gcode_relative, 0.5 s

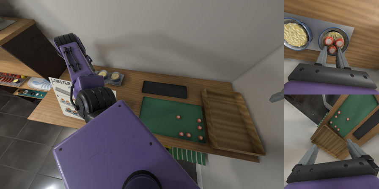R 467 -160 1278, 0 0 -100, 0 100 0, 94. L 156 823 896, 0 0 -100, -62 78 0, 30. Base. Head 49 60. Camera 94 50 1516, 33 37 -87, 75 -66 0

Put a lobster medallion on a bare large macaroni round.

T2 G91 G1 X5.4 Y-13.4 Z17.1 A-0.1 B0.1 C-0.5 S30.4
